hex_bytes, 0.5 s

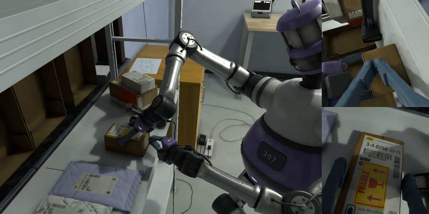R -135 606 774, -68 70 20, 28 0 96, 96. L -33 621 748, -61 17 78, 11 99 -13, 0. Camera 676, 0 53 85, 100 1 0

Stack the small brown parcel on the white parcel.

83D8037AA8008008001737B9788870800800800FFF
